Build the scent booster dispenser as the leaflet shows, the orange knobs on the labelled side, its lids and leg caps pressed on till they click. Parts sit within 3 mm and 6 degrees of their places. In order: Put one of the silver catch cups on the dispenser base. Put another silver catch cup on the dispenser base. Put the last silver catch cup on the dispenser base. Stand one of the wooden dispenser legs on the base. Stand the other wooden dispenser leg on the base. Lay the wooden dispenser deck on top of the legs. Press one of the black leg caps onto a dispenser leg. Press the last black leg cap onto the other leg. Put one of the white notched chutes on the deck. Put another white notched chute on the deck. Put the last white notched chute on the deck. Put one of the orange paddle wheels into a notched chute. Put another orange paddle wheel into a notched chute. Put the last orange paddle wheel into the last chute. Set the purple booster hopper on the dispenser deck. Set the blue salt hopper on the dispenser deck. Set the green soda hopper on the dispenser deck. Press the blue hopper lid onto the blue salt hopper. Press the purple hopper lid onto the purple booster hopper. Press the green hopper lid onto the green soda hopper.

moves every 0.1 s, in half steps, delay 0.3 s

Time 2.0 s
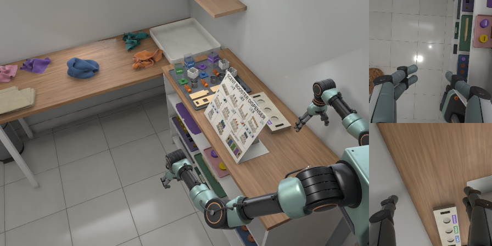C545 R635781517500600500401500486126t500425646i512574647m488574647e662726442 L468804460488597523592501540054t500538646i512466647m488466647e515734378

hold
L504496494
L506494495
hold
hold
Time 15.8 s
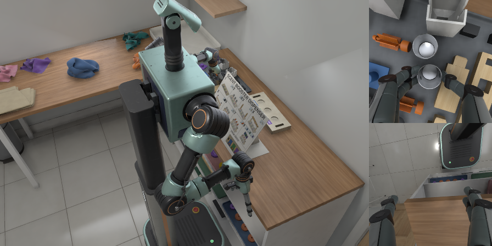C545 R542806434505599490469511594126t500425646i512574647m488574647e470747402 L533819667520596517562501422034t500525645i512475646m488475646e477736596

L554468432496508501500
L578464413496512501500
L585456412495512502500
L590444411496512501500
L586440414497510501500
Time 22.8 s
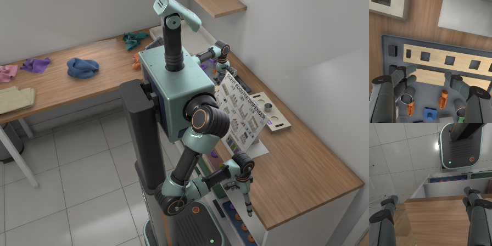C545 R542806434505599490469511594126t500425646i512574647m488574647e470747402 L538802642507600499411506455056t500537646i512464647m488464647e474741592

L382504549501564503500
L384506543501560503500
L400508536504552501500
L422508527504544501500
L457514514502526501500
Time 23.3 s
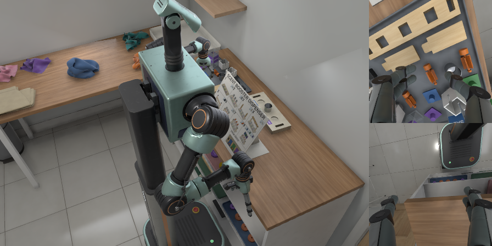C545 R542806434505599490469511594126t500425646i512574647m488574647e470747402 L508804657503600498401503512056t500537646i512464647m488464647e454733601

L484520503
L499514496
hold
hold
hold
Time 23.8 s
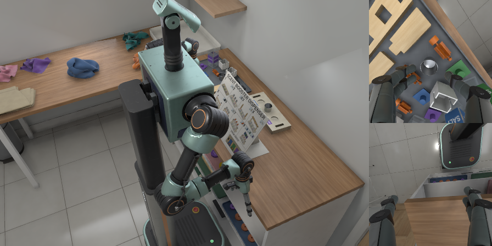C545 R542806434505599490469511594126t500425646i512574647m488574647e470747402 L495808662502600499407502537056t500537646i512464647m488464647e444728603

hold
L501498498
L503498497
hold
hold
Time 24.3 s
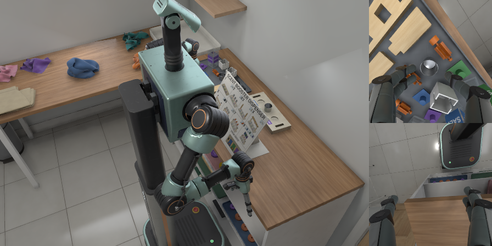C545 R542806434505599490469511594126t500425646i512574647m488574647e470747402 L495808662502600499407502537056t500537646i512464647m488464647e445729603

L499496497
hold
L499498497
L499508497
L499520497
L501528496
L501530496
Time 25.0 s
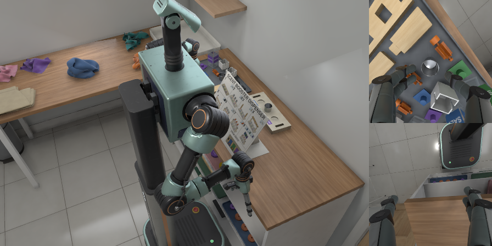C545 R542806434505599490469511594126t500425646i512574647m488574647e470747402 L495808662502600499407502537056t500537646i512464647m488464647e445729603

L499528496
L499522496t500496500i500505500m500505500
L499516497t500488500i500512500m500512500
L499510497t500488500i500512500m500512500
Lt500488500i500513500m500513500
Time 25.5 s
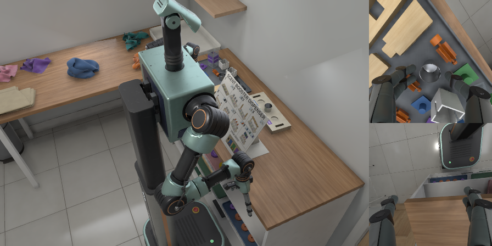C545 R542806434505599490469511594126t500425646i512574647m488574647e470747402 L495815661502600499407502537056t500537646i512464647m488464647e449732601

Lt500498499i500502499m500502499
Lt500494498i500504498m500504498
Lt500489496i500507497m500508497
Lt500486496i500509497m500510497
L501498498t500486496i500510498m500511498
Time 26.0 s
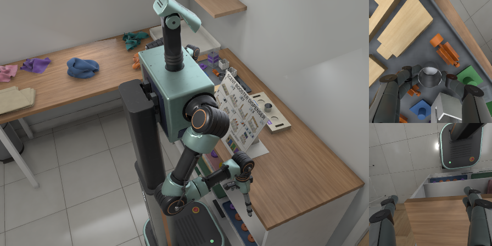C545 R542806434505599490469511594126t500425646i512574647m488574647e470747402 L495818661502600499407502537036t500528646i512474648m488474648e451734600

Lm500511497
hold
L499494497t500491497i500507498m500508498
L499482497
L501466498
L510450495t500491498i500506499
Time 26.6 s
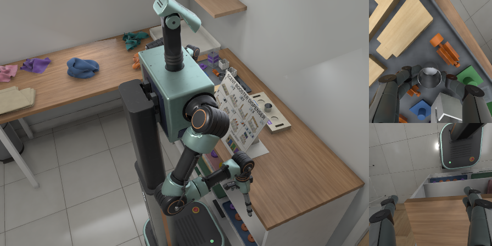C545 R542806434505599490469511594126t500425646i512574647m488574647e470747402 L495818661502600499407502537035t500526645i512475647m488474647e451734600

L520444490
L524454485500502500500
L524470481498502499500
L513486488
L506492496
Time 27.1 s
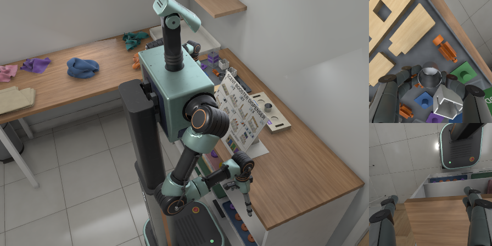C545 R542806434505599490469511594126t500425646i512574647m488574647e470747402 L497810661502600500407502537035t500527645i512475647m488474647e447731602

L501496498
hold
B500500499
B498502493
B495507482
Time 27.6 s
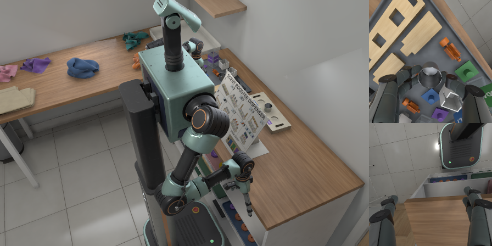C545 R542806434505599490469511594126t500425646i512574647m488574647e470747402 L501806659502600499407502538035t500527645i512475647m488474647e447730602

B491512468
B488517455
B486521445
B484524437
B482527429
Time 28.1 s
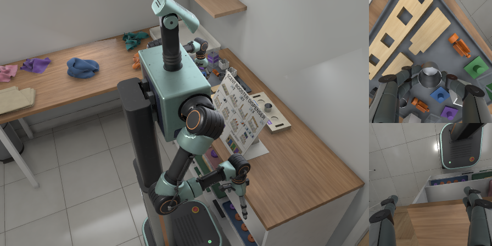C545 R536806431504599490475511596126t500425646i512574647m488574647e463747403 L510806658502600499410502544035t500527645i512475647m488474647e450730605

B481529425
B481529423
B481529422
B481528425
B483526433
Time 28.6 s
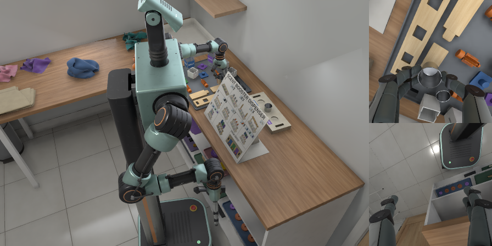C545 R509806426502599489500511599126t500425646i512574647m488574647e433747416 L539806652502600498424503565035t500527645i512475647m488474647e468730614

B485523439
B488518451
B490514462
B493509475
B497504488
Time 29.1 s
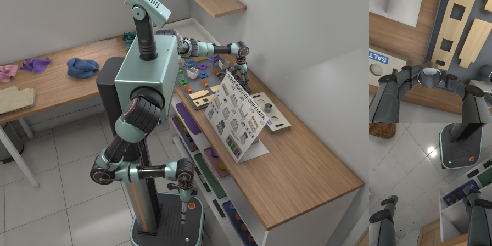C545 R481806427499599489525511596126t500425646i512574647m488574647e404747437 L567806638501600498442503582035t500527645i512475647m488474647e490730619

hold
hold
hold
hold
hold
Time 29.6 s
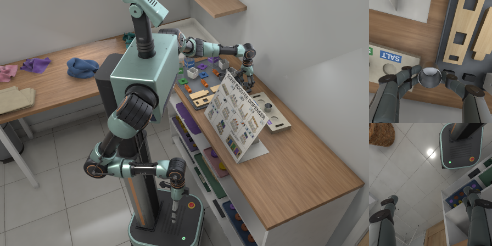C545 R474806428498599489531511594126t500425646i512574647m488574647e397747445 L574806633501600498448502585035t500527645i512475647m488474647e497730620

hold
hold
hold
L508496479500502500500
L521494458498504501500
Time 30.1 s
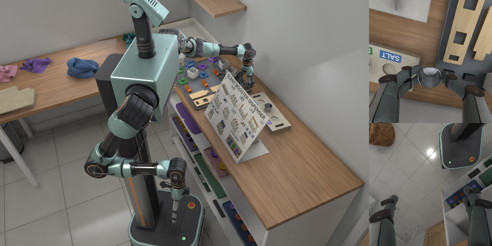C545 R474806428498599489531511594126t500425646i512574647m488574647e397747445 L574806634501600498448503585035t500527645i512475647m488474647e497730620

L535490435498508501500
L545484420498510501500
L553476405498510501500
L557468398500510500500
L559462397501512498500
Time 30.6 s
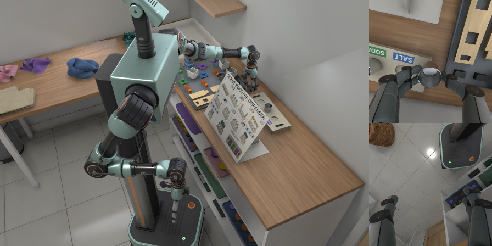C545 R474806428498599489531511594126t500425646i512574647m488574647e397747445 L581804621500600496452504588035t500527645i512475647m488474647e503735613

L557458398501512498500
L557462398501510498500
L555474396501508498500
L550506400501508498500
L543538406503510497500
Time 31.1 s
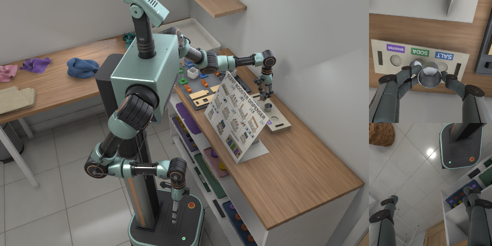C545 R474806428498599489531511594126t500425646i512574647m488574647e397747445 L596796597501600496460504592035t500527645i512475647m488474647e514738598

L527552428503508497500t500490497i500507498
L512550449503506497500t500488497i500508498m500509498
L501540477t500487496i500509497
L496526495i500510497m500510497
L497512503t500489497i500508498m500509498
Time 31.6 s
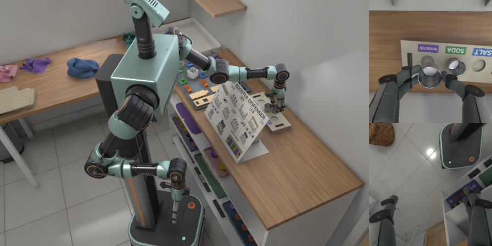C545 R475806428498599489531511594126t500425646i512574647m488574647e397747445 L607803574502600498467502594035t500527645i512475647m488474647e526737576

Lt500491497i500506498m500507498
hold
hold
Lt500491498
hold
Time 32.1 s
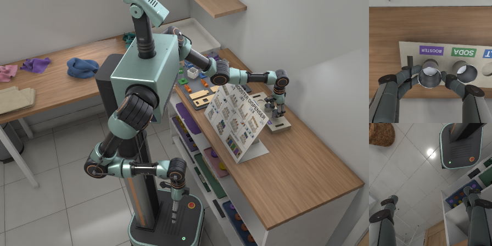C545 R474806428498599489531511594126t500425646i512574647m488574647e397747445 L608808572503600499468502595035t500527645i512475646m488474647e527737573

L497498503
hold
hold
hold
L499500498
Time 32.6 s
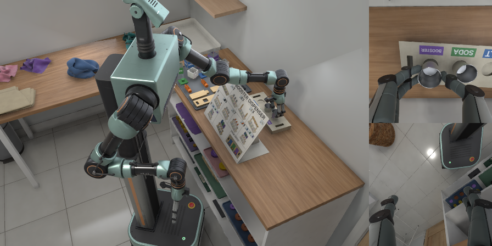C545 R474806428498599489531511594126t500425646i512574647m488574647e397747445 L607808573503600499468502595035t500527645i512475646m488474646e527737573

L499502498
L498506499501502502500
L496508499
L498508501502500501500
L498508501
L499506498
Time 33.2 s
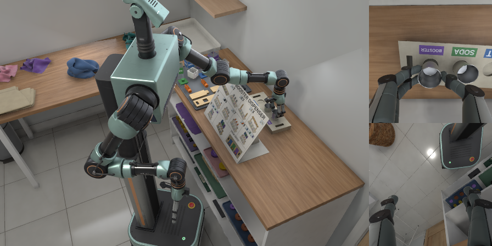C545 R474806428498599489531511594126t500425646i512574647m488574647e397747445 L608810572502600499469502595035t500527645i512475646m488474646e528737572

L498506499
L498506499
L498508499
L498508499
L498506501
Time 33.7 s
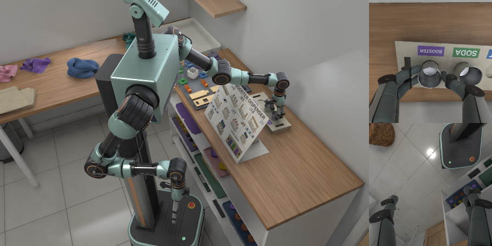C545 R474806428498599489531511594126t500425646i512574647m488574647e397747445 L608812573502600500469500595035t500527645i512475646m488474646e529736572

L498506501
hold
Lt500489497i500507499m500508498
Lt500488496i500508498m500509498
Lt500486496i500509498m500510498
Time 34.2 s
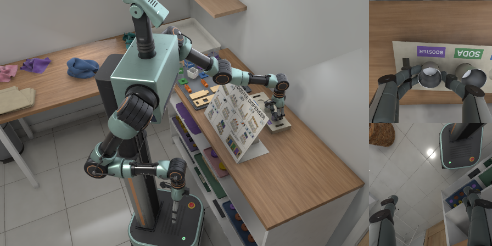C545 R474806428498599489531511594126t500425646i512574647m488574647e397747445 L608814572502600500469501595035t500527645i512475646m488474646e530735571

Lt500493498i500505499m500505499
L496498501t500501500i500501500m500500501
Lt500502500i500498500m500498500
L498498501t500503500i500497500m500497500
Lt500504500i500496500m500496499
Li500496500m500496500
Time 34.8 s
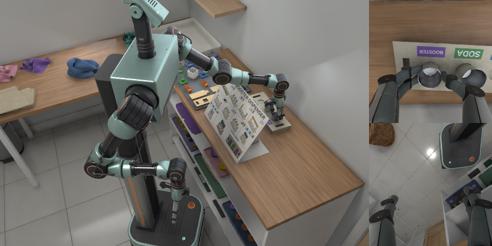C545 R474806428498599489531511594126t500425646i512574647m488574647e397747445 L608814572502600500469501595037t500528645i512474646m488473647e530735571

Lt500503500
L498490499i500498500
L498476499i500498500
L493458512498504499500m500499500
L484442536496512499500
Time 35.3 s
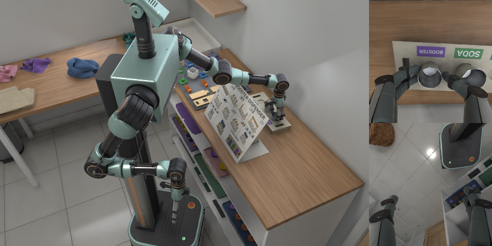C545 R474806428498599489531511594126t500425646i512574647m488574647e397747445 L608814573502600500469500595046t500532645i512470646m488469646e530735571

L471442565492524500500t500505500i500495500m500495500
L458454590487538500500
L448478607486546496500
L445504612488548493500
L446518614489548491500
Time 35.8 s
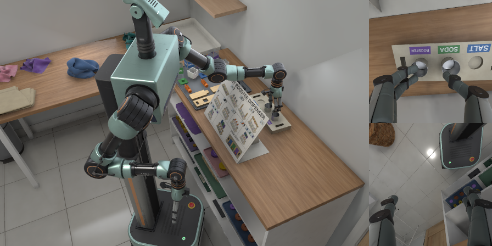C545 R474806428498599489531511595126t500425646i512574647m488574647e397747445 L604802582502600496481505598051t500534645i512467646m488467647e524739580

L448520615492546486500
L453514616495542483500
L455504617498540480500
L462494611500536479500
L467486606505532480500
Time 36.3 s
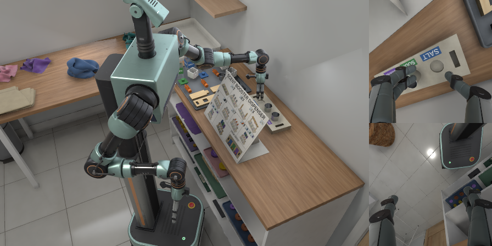C545 R474806428498599489531511594126t500425646i512574647m488574647e397747445 L589805615508598484529513595056t500537645i512464646m488464647e507735609

L475480591507526481500
L482482566506518486500
L489486541503512491500
hold
L498496501502502499500
